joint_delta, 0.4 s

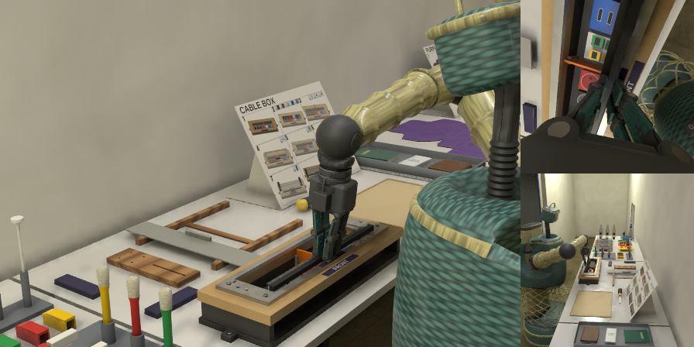R joints 117 30 91 136 111 83 -1, 423 28 99, 10 3 -99, -96 -27 -10, 11. Torso joints 366. Base. Camera -621 964 698, 77 -57 -30, -60 -80 -2

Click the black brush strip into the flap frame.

R501496498500503503502490 B500500500
